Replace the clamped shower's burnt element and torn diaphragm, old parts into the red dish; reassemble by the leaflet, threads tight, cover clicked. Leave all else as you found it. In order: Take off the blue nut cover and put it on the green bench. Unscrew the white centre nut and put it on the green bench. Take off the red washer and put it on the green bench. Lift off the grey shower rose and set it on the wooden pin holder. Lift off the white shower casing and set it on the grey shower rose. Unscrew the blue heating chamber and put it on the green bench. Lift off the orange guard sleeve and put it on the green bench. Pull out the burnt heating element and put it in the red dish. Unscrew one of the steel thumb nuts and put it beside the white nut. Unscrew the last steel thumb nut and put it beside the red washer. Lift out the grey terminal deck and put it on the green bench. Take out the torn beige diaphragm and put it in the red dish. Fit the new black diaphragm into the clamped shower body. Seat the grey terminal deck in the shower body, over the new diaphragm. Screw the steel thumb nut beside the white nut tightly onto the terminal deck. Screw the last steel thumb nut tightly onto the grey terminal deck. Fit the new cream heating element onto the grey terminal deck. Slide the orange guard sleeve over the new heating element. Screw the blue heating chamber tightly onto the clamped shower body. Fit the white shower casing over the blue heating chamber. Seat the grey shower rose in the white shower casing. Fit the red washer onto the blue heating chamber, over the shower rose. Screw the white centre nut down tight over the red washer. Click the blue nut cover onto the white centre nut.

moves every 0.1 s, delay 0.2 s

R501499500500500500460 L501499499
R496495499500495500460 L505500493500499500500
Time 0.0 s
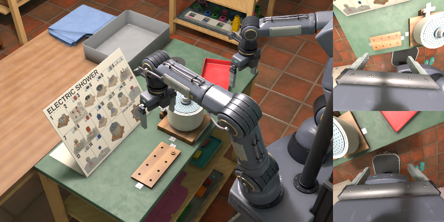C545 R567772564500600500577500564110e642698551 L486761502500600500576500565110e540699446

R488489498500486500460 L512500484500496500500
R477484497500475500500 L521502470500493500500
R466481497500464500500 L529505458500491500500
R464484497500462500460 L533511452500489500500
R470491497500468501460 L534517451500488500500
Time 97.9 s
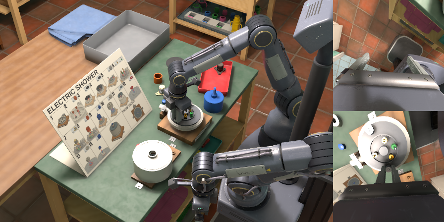C545 R503802541499600500577501436016e571705550 L518795431500600500515500599110e591710423

R501499499500438500500
R501499499500438500500
R502499499500437499500
R502499499500439499500
R502499499500439499500
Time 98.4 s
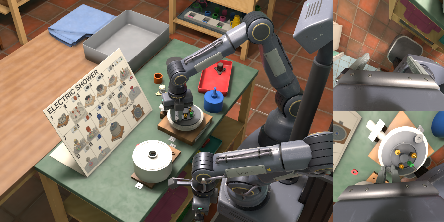C545 R503802541499600501591500542016e570707559 L518795431500600500515500599110e591710423

R502499499500437499500
R502499499500437499500
R502499500500438499500e496510519
R502499500500438499500
R502499500500439499500
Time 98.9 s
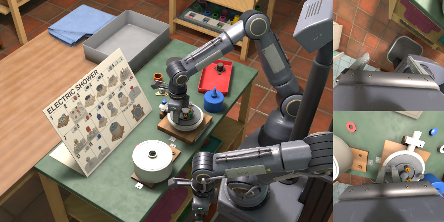C545 R502802541499600500502500600016e569711568 L518795431500600500515500599110e591710422

R502499500501439500500
R502499500501438500500
R502499500500437500500
R502499500500437500500
R502499500501438500500e495514517
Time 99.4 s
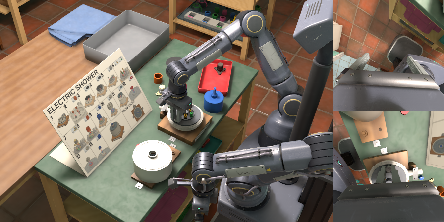C545 R503802540500600500411500546016e567716576 L518795431500600500515500599110e592710422

R501499501501439500500
R501499501500438500500
R501499501500438500500
R501499500500437500500
R501499500501438500500
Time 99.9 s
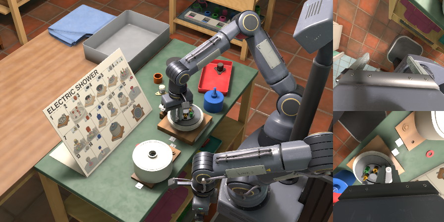C545 R503802541499600500420500440016e565723584 L518795431500600500515500599110e592710422

R501499500501439500500e493519514
R501499500501440500500
R501499500500448500500
R501499500500458500500e495513508
R501499500500464500500e494516508
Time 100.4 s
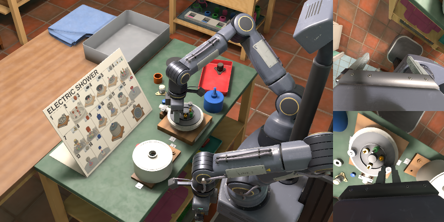C545 R503802541499600500506500400016e563730589 L518795431500600500515500599110e592710423

R501499500500471500511e491524511
R501499500500485500500
hold
hold
hold
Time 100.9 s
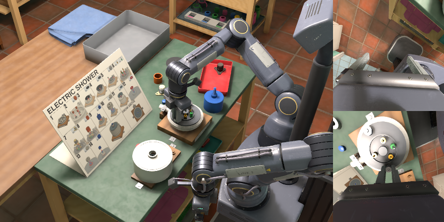C545 R503802541499600500560500420025e560739594 L518795431500600500515500599110e592710423

R501499500
hold
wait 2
R501500500500525500500e500497498
R501500500500550500500
R501499499500561500500
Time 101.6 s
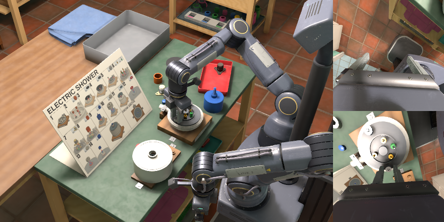C545 R503802541500600500549500413027e560738594 L518795431500600500515500599110e592710422

R501499499500562500500e505484491
R501499500500562500500
R501499500500562500500
R501499500500563500500
R501500500500561501500e505487491
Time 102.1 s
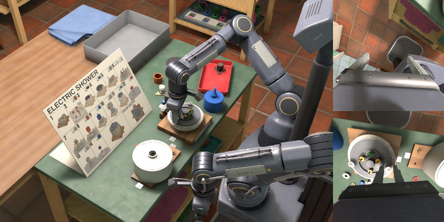C545 R503802541500600500443500418027e563729589 L518795431500600500515500599110e591710422

R501500500500562501500
R501500500500562500500
R501499500500562500500
R501499500500562500500
R501499500499562500500e505488488
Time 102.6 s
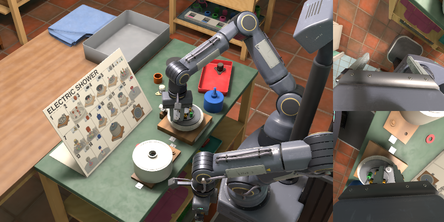C545 R503802541500600501401500514027e565722582 L518795431500600500515500599110e592710422

R501499500499562501500
R501499500500563501500
R502500500500562500500
R501500500500562500500e502491487
R501500500500562500500
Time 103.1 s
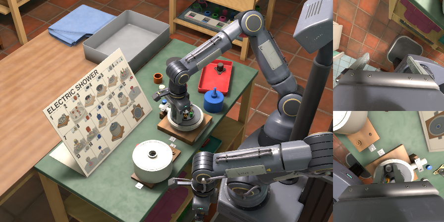C545 R503802541500600500470500595027e568715575 L518795431500600500515500599110e592710423

R501499500500563500500
R501499500499563500500
R501499500499562501500
R501500501500563500500
R501499500500561500500e502494485
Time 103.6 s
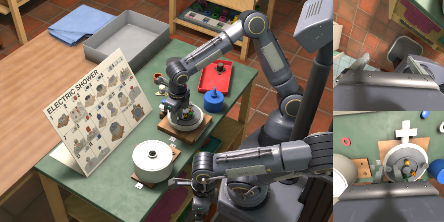C545 R503802541500600500565500576027e569711569 L518795431500600500515500599110e591710423

R500499500500562500500
R501500500500562500500
R501500500500562501500
R501500500500562501500
R501499500500561500500
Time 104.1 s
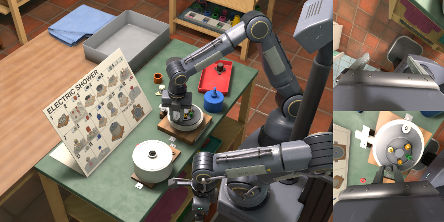C545 R503802541500600500593500464027e570707558 L518795431500600500515500599110e592710422

R501500500500561500500
R501500500500557500473e502495469
R501500501500537500500
R501498500500515501500
hold
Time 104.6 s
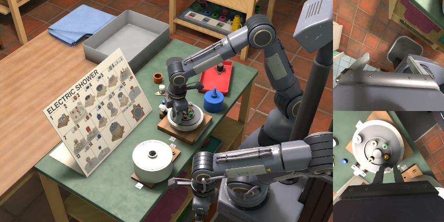C545 R503802541500600500526500403027e571705548 L518795431500600500515500599110e592710422

hold
hold
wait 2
R502499500500474499500e499500497
R502499500500449499500
R502499500500438500500
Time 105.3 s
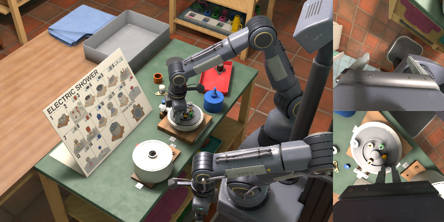C545 R503802541499600500532500405017e571705545 L518795431500600500515500599110e591710422

R502499500500438500500
R502499500500438500500
R502499500500438500500
R502499500501437500500
R502499500501438500500
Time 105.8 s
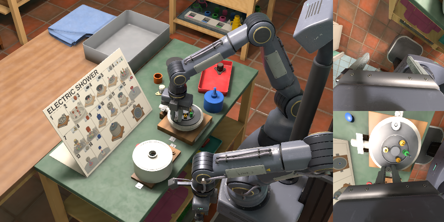C545 R503802541500600500599500487017e571706554 L518795431500600500515500599110e591710422

R501499500500438500500
R501499500500438499500
R501499500500438499500
R502498500500438500500
R502498500500438500500
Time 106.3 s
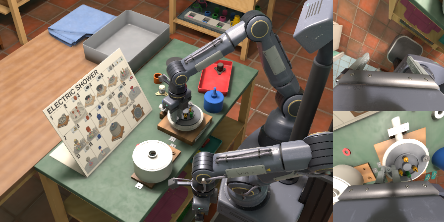C545 R503802541500600500564500577017e570708561 L518795431500600500515500599110e591710422

R502498500500437500500e497510519
R501498500501438500500
R501498500501438500500
R501498500501438500500
R501498500500438500500
